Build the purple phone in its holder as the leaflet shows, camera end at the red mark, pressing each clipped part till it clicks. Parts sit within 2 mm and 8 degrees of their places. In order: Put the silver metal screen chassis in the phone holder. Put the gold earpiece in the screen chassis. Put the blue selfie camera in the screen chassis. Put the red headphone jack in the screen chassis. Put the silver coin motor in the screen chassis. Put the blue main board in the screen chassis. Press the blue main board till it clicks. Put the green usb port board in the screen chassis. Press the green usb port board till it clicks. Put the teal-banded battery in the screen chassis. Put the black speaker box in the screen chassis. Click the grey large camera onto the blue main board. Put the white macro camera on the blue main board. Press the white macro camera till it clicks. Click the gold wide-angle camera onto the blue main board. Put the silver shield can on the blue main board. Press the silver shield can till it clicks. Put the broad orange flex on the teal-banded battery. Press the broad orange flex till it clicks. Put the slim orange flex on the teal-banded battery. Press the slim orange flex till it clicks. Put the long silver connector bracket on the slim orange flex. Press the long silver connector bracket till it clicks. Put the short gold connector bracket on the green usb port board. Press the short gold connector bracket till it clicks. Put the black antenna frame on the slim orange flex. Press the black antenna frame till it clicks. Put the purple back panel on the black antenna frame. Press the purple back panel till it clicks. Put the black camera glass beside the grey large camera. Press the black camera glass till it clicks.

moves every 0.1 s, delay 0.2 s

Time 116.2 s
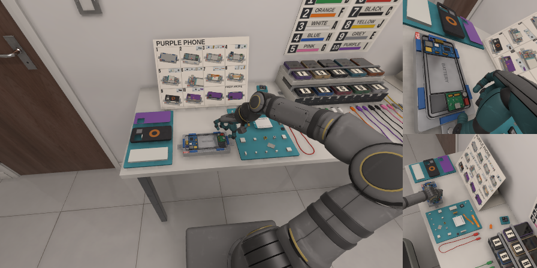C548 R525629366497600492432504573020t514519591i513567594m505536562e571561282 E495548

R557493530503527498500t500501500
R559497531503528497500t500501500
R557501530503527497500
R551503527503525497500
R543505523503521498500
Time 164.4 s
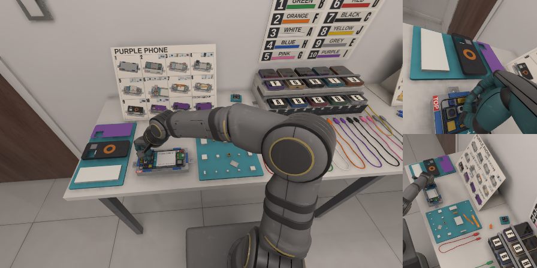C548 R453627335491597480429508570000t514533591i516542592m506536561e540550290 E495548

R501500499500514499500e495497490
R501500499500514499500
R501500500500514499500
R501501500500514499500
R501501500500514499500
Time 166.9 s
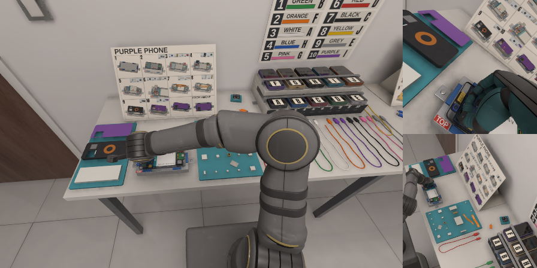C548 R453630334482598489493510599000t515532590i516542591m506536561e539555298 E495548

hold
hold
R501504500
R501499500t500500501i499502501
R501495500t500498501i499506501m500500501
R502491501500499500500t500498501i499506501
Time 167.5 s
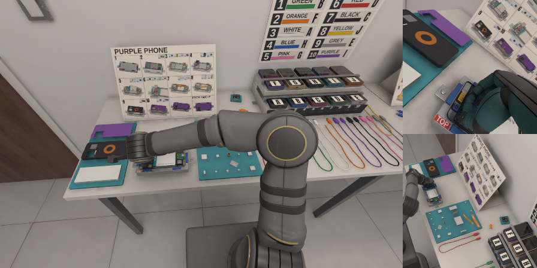C548 R453630334482598489493510599000t515532589i516542590m506536561e539556300 E495548

R510490502500494500500t500493501i499510501m500500501
R521491504501488500500t500491502i499510501
R535493507501479501500t500493501i499508500e547503496
R547493508501473501500t500496500e565515501
R556493510501467501500e580531506
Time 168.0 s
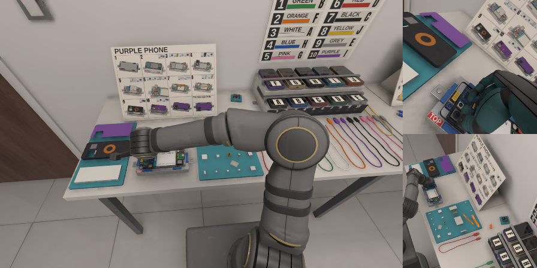C548 R458627335484598488484510598008t515525591i515554592m506536562e548555297 E495548

R562492511501464501500e584548506
R564494512501462502500e580562503
R565497512501461502500
R565500511501460502500e551559492
R565503511500460501500e536543487
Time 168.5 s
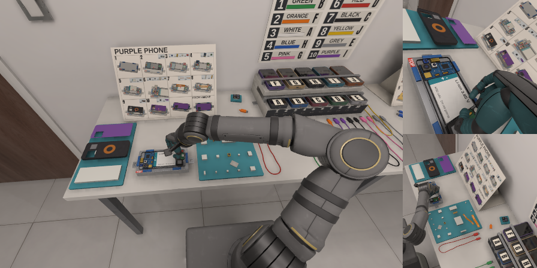C548 R487624340490598482432506573011t515523591i514557591m506536562e583576299 E495548

R565505510499460501500e523528487
R563507510499461501500e514518491
R557508510499464502500e506509496
R550508509499469501500e501502500
R539508507499476500500e497496502
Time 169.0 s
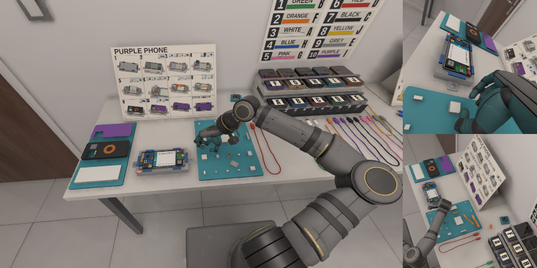C548 R515626345499598481402503522011t515523591i514557591m506536562e594590294 E495548

R529506504499482500500e496494503
R517504502499489500500e496495503
hold
hold
hold
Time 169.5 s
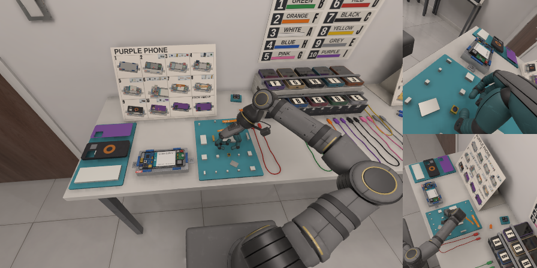C548 R528628347503598480400502496011t515523591i514557591m506536562e593588294 E495548

hold
hold
R499501501
hold
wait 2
R500502498
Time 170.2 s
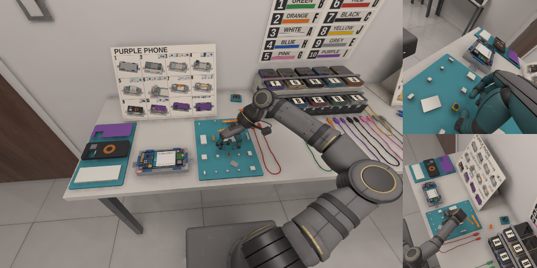C548 R527628347503598480400503496011t515523591i514557591m506536562e593588294 E495548

R501505495500501499500e501494494
R501509493e501491492
R501511493500501499500e501491492
R500510495e501496495
R500508498
R500505500
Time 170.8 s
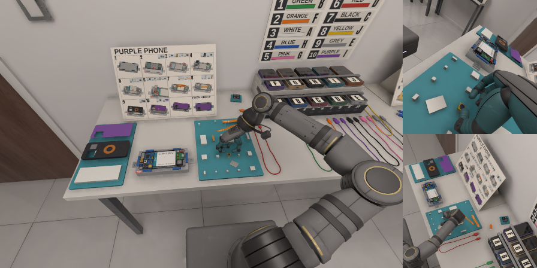C548 R528632344504598480400504497011t515523591i514557591m506536562e594586292 E495548

hold
hold
hold
Rt500505500i500495500
hold
Ri501495500
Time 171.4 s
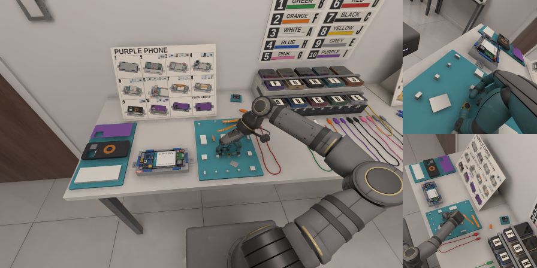C548 R528634344504598480400504497010t515523591i514556591m506536562e594586291 E495548

Ri501495500
Ri501495500
Rt500501500i500495500
Rt500502500i500495500
Rt500499500i500499500
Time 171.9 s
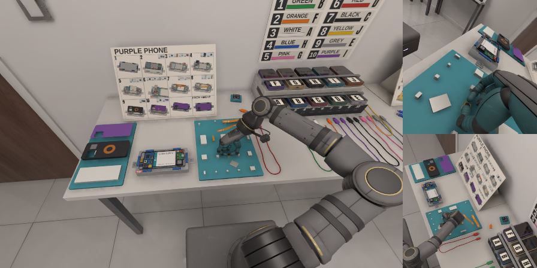C548 R528634344504598480400504497002t515528591i516548592m506536562e594586291 E495548

Rt500502498i500498498
R501501500m500500498
Rt500504499i500497499
Rm500500497
Rt500503499
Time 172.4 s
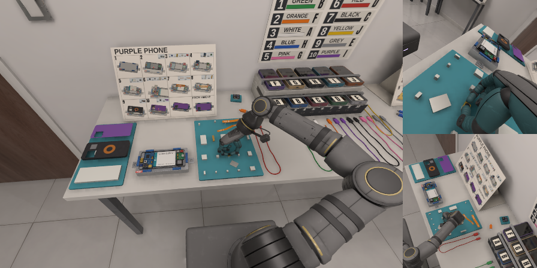C548 R528634344504598480400504497002t514528590i515547591m506536560e594586291 E495548

Rm500500498
hold
hold
R500497500
R498494500500501500500
R491492499500506500500
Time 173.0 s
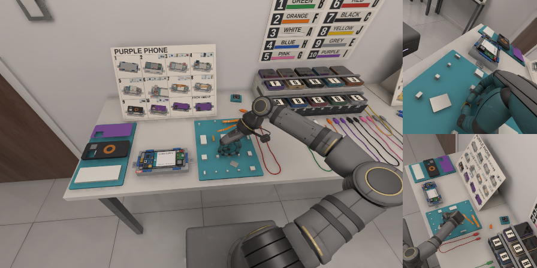C548 R528633344504598480400504497001t514528591i515547592m506536558e594586291 E495548

R482491497500512500500
R469490494500521500500
R458490492500528500500
R448490490500534500500
R443490489500537501500
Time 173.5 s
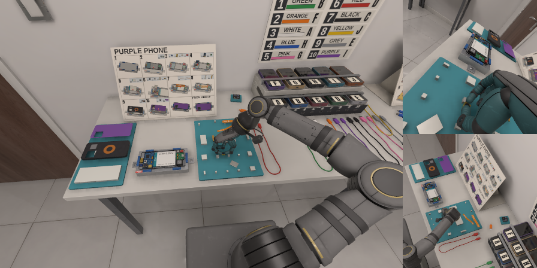C548 R518629342500598479402504520001t514528591i515547592m506536558e592579288 E495548

R441491488500539501500
R440493488500540501500
R440496488500540501500
R439498488501540502500
R440501488501540502500
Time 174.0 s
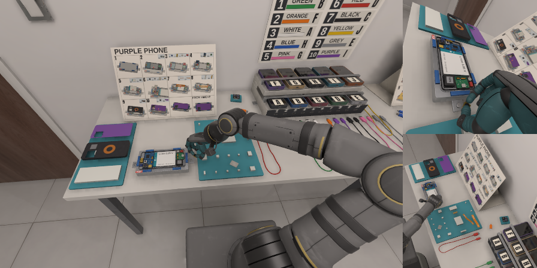C548 R489625337488598483435505576001t514528591i515547592m506536558e572555278 E495548

R440505487500539501500
R445509488500535501500
R451508489500531501500
R462505492500524502500
R472504494500518502500
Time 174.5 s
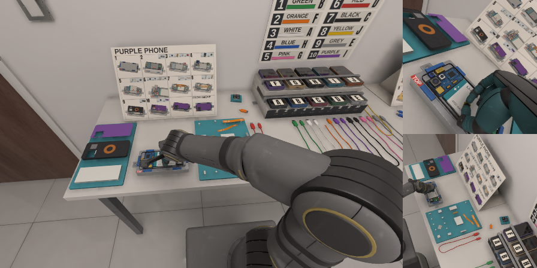C548 R464628332481598493484504599001t514528591i515547592m506536558e538545268 E495548

R485504497500511501500
R494504499
hold
hold
hold
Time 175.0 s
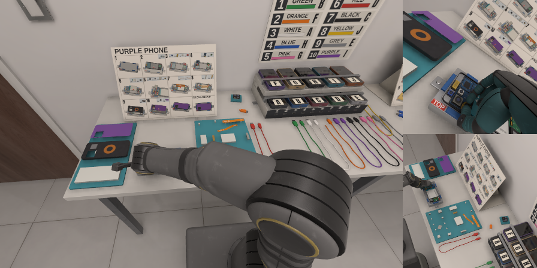C548 R459629330480598496497504600001t514528591i515547592m506536558e529546268 E495548

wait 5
R501500502500499503500t501503499i501496497m500501499
R502501502501498505500t501504499
R502501502501498505500m500501498
hold
R501501501
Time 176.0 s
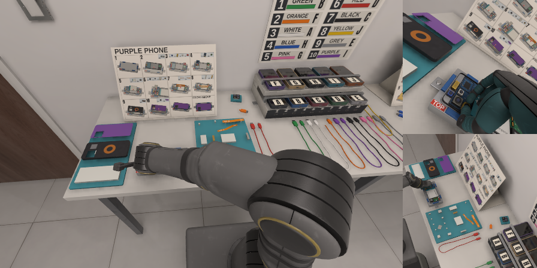C548 R459629331476597496496503600002t515527591i516546591m506537557e531545268 E495548

R501502500
R501503500
R500505500
R500507501t501505498i501496498m500500499
R500508501t501506498i501495498m500500498
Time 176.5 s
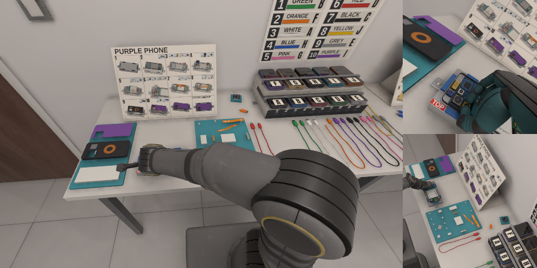C548 R459630331474597496495503600002t515527591i516546591m506537556e531545268 E495548

R501508500t500506498i501494498
R501508500t500507497i501494497m500500498
Rt500508497i501493497
Rt500509497i501492497
hold
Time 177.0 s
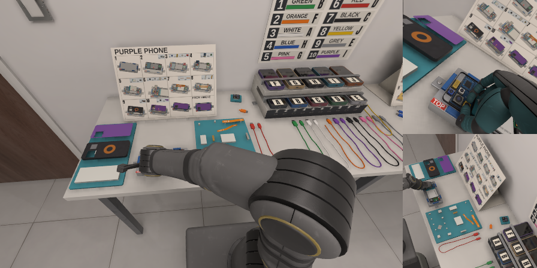C548 R458631331474596496495502600003t516527590i517547590m506538553e530546268 E495548

hold
R500508501
R500509501
hold
R500510501
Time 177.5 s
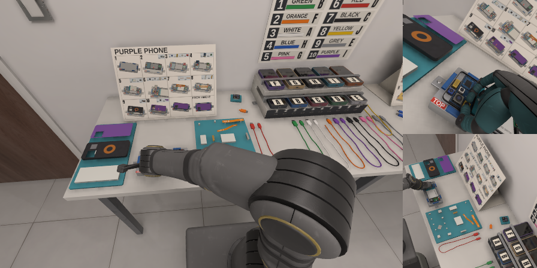C548 R458631331474596496495502600002t516527590i517546591m506537553e530546268 E495548

R500510501499500499500
hold
hold
hold
hold
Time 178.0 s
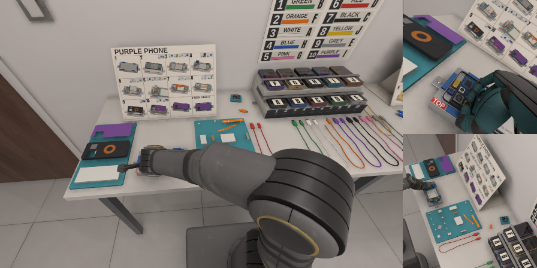C548 R458631331474596496495503600003t516527589i517546591m506537553e529546269 E495548

hold
R500504500t500505499i500495499
R500498500t500501500i500499500
R500493500t500499500i500501500
R502489500t500500499i500500499
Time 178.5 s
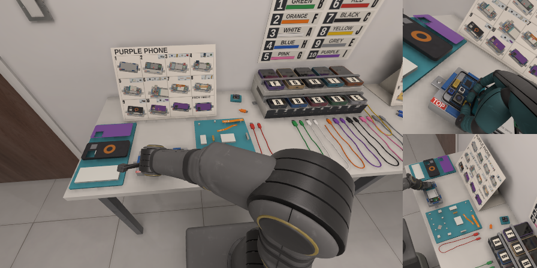C548 R458631331474596496495503600003t516527590i517546591m506537553e530546268 E495548

R510489502500497500500t500499500i500501500
R521491503500493500500t499494501i499508501m500499503
R536493505500488499500t498489501i498514501m500500505
R547493506501484499500t498489501i497515500e549500498
R557494507501480498500m499500505
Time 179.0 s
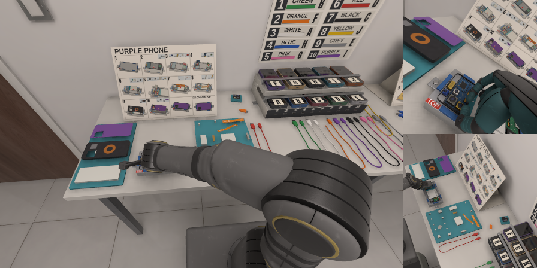C548 R463627331475597494490503599008t515523590i516551591m506537554e538545267 E495548

R562496507501478498500m499500504
R565498507500477498500i499502500m500499504
R566500507500477498500e581534505
R566502506500477498500e580546505
R566504507501477498500
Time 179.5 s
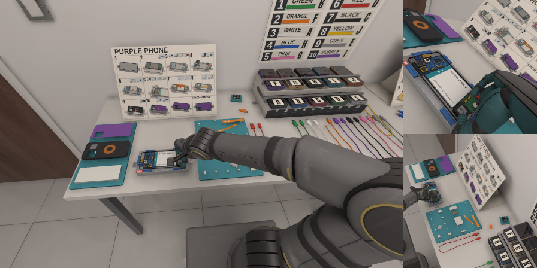C548 R490625334480597489459502591023t514514591i514564591m505536561e569552268 E495548

R566507507501477498500
R565508507501477498500
R559509506501479498500e537551495
R552509506501482498500
R541508505501486498500
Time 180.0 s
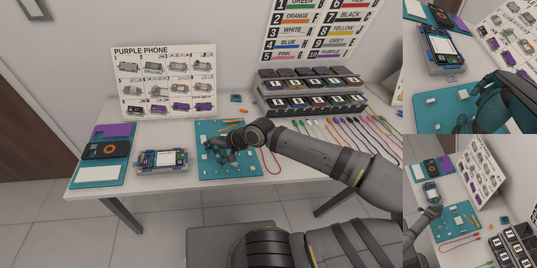C548 R521628337486598484428501569023t514514591i513564591m506536562e596576267 E495548

R531506504501490499500e507515497
R518503503500494499500
hold
hold
hold
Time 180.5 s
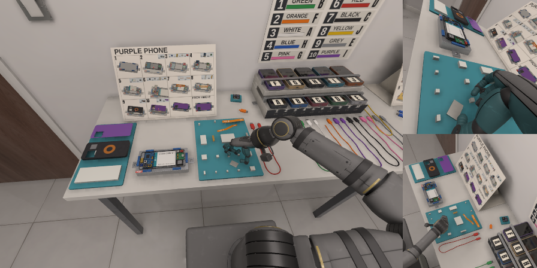C548 R533631338489598483418501557023t514514591i513564591m506536562e600584266 E495548

R500501499
R499504498
R498507496500500499500
R496509495
R497509496501500499500
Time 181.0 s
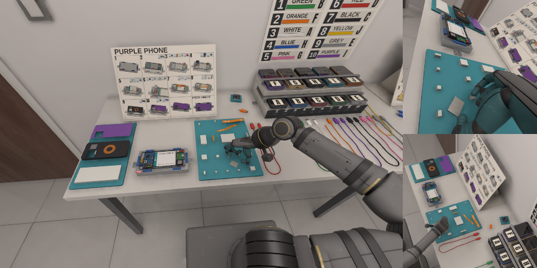C548 R533632337490598483418502557023t514514591i513564591m506536562e600584265 E495548

R498509497
R499507499
R500506500
R500504501
hold
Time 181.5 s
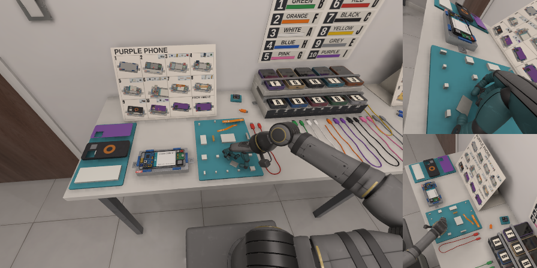C548 R532636336491598484418502557023t514514591i513564591m506536562e600584265 E495548

hold
hold
Rt500505500i500495500
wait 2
Ri500495500
Rt500502500
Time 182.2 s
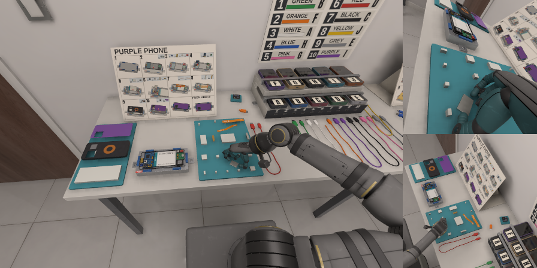C548 R532636337491598484418502557017t514519591i514559591m506536562e600584265 E495548

Rt500502500i500495500
Rt501503500i501495500
Rt500500499i500499499
Rt500501499i500498499m500500498
Rm500500497
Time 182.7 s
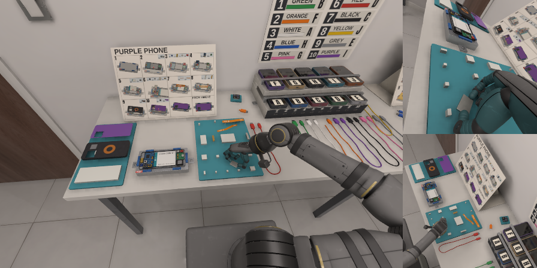C548 R532636337491598484418502557013t514520591i515555592m506536562e600584265 E495548

Rt500503499i500497499
Rm500500497
hold
hold
R500497500
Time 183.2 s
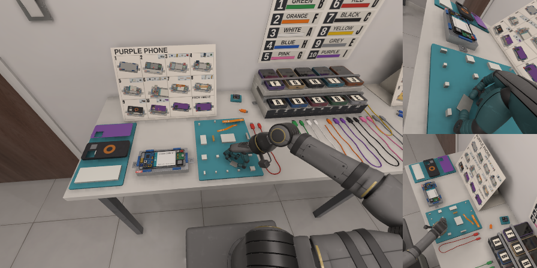C548 R532636337491598484418502557013t514521591i514556592m506536558e600584265 E495548

R498494500
R490492501500503500500i501496499m500501499
R479491502500507500500
R464490503500512500500
R452488503500516500500
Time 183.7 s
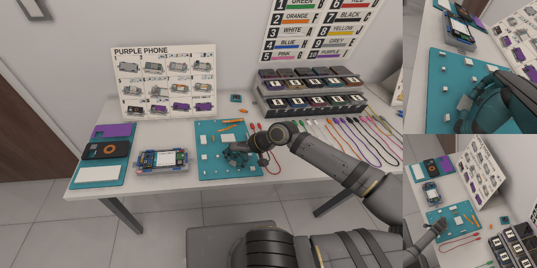C548 R529634337491598484420502560013t514521591i515556592m506537557e599581265 E495548

R442488504500520500500e463451514
R437489504500522501500
R434490504500523501500
R432492503500523501500
R432494504501523501500
